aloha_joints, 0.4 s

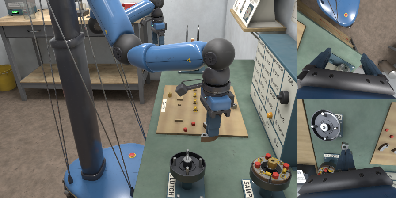R joints 34 26 79 0 -105 -50, 503 -497 152, 0 1 -100, -28 96 1, 4. L joints 21 -25 136 0 -112 5, 259 284 154, 0 0 -100, -44 90 0, 94. Torso joints 776. Base. Camera 438 -1113 593, -15 86 -48, 99 15 -5
[0.363, -0.431, 2.380, -0.002, -1.947, 0.094, 1.00, 0.591, 0.452, 1.380, 0.008, -1.833, -0.870, 0.04, 0.776, 0.000, 0.000, 0.000]

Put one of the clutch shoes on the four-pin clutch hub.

[0.363, -0.431, 2.380, -0.003, -1.947, 0.093, 1.00, 0.746, 0.520, 1.305, 0.003, -1.828, -1.025, 0.00, 0.776, 0.000, 0.000, 0.000]
